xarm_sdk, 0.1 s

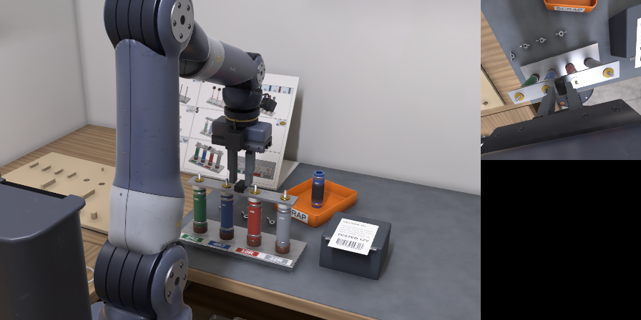R 425 0 163, 0 0 -100, 0 -100 0, 23. Camera -504 -400 652, 84 36 -41, 40 -92 1
arm.set_servo_cartesian([424.6, -0.1, 163.1, -179.8, 0.0, 0.2])
arm.set_gripper_position(180)

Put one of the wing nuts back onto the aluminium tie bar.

arm.set_servo_cartesian([431.6, 11.1, 188.1, -179.8, 0.0, 0.2])
